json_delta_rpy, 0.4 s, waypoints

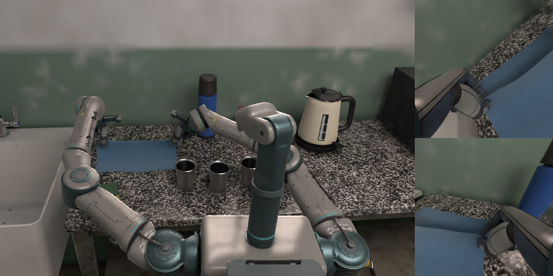R 685 225 54, 2 52 -85, 100 -6 -2, 0, tips 16 37 122, 17 52 120, 7 34 78, -8 30 70, -17 31 62. L 664 477 55, -1 0 -100, -100 -8 1, 0, tips 15 -38 121, 17 -53 120, 7 -33 72, -8 -29 66, -17 -31 58. Camera -552 155 804, 86 -4 -51, -3 -100 3

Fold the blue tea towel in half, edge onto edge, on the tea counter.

{"right": {"position": {"x": 14.1, "y": -8.4, "z": 47.1}, "rotation": {"roll": -0.7, "pitch": -9.9, "yaw": 0.0}, "thumb": {"thumb_x": -0.6, "thumb_y": 4.0, "thumb_z": -1.3}, "index": {"index_x": 0.9, "index_y": -5.3, "index_z": -1.9}, "middle": {"middle_x": 0.0, "middle_y": 0.1, "middle_z": 0.0}, "ring": {"ring_x": 0.5, "ring_y": 0.0, "ring_z": -1.5}, "little": {"little_x": 0.6, "little_y": 0.4, "little_z": 0.3}}, "left": {"position": {"x": 13.1, "y": -4.5, "z": 47.3}, "rotation": {"roll": 0.6, "pitch": -9.9, "yaw": -2.9}, "thumb": {"thumb_x": 0.2, "thumb_y": -5.4, "thumb_z": -1.7}, "index": {"index_x": 0.8, "index_y": 6.9, "index_z": -2.7}, "middle": {"middle_x": 0.0, "middle_y": -0.1, "middle_z": 0.0}, "ring": {"ring_x": -0.3, "ring_y": -0.2, "ring_z": -1.4}, "little": {"little_x": 0.3, "little_y": -0.1, "little_z": 0.2}}}
